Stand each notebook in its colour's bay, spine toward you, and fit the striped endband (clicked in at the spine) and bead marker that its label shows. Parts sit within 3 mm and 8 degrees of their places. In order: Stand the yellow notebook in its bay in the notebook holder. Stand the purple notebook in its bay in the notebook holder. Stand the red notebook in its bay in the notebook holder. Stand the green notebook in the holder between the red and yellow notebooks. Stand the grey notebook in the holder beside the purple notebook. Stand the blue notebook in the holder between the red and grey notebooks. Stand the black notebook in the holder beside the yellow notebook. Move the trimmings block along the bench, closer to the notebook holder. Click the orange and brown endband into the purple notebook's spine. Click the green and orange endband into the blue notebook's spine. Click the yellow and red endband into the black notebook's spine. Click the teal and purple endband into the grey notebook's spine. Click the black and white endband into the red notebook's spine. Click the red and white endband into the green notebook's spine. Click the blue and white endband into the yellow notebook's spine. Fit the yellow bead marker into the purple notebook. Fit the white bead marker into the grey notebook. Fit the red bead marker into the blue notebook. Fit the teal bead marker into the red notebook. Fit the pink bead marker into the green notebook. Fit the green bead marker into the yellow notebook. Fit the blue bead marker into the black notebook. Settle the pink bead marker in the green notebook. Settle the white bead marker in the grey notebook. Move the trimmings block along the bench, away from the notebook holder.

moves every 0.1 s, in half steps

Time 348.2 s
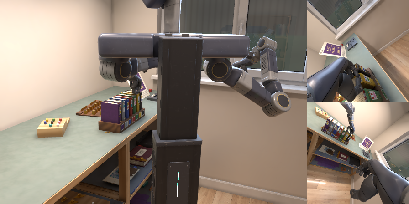C516 R613568616498599514428489569050t515514624i521579625m504579625r487580622l473582609e635578544 L480601672500600501463501407000t517464605i519447606m506456575r490460566l479461559e515536591

Lt500497501
hold
L494512492t500507501i498488502
L483500487498502501500t501511502i498484502e495492504
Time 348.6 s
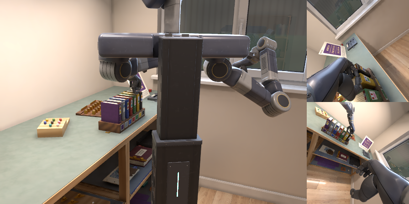C516 R613568616498599514428489569050t515514624i521579625m504579625r487580622l473582609e635578544 L480602671500600500463501407000t517462605i519448606m506456575r490460566l479461559e515536591

L464490482498502501500t501513502i498482502e489486508
L436490470t500508502i498487502e481486514
L413494459500502500500t500501500i500499500e468490524
L404498454t499497500i500504500e460498530
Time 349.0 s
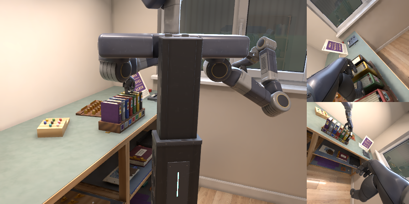C516 R613568616498599514428489569050t515514624i521579625m504579625r487580622l473582609e635578544 L468600666500600500462500407015t518473607i517430608m506456575r490460566l479461559e511533594

L403498455500502500500t500497499i501506500e454502531
L403498455500502500500e443500534
L403500455500502500500i500502500e436502534
L402500458500502500500e432500532
